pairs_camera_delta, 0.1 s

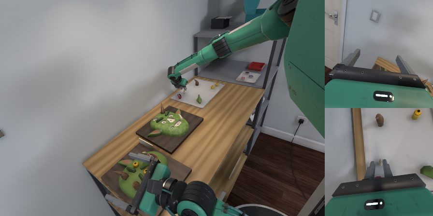R 161 -151 1292, 44 38 81, 79 26 -55, 24. L -108 186 466, -88 -10 47, 38 -73 56, 110. Base. Camera 688, -13 -81 -57

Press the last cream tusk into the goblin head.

R: position x=+0 y=+1 z=+0 rotation rx=+0.0 ry=-0.1 rz=+0.0 | L: position x=+0 y=+0 z=+0 rotation rx=-0.1 ry=+0.0 rz=+0.0 | base forward=+0 left=+0 turn_left=+0.0
